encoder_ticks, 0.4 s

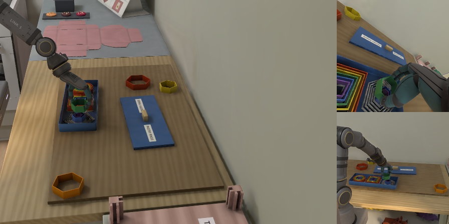R joints 28 7 9 121 -31 18 40, 471 -153 940, 0 0 -100, 85 -53 0, 46, tips 13 8 104, 18 67 105, 4 67 105. Torso joints 515. Base. Camera 526 -1476 1661, 16 85 -50, 99 -17 3
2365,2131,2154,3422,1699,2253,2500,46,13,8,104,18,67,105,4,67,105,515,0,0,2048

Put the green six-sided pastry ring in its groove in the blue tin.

2382,2137,2143,3439,1701,2224,2481,32,14,19,104,18,59,104,4,62,104,515,0,0,2048
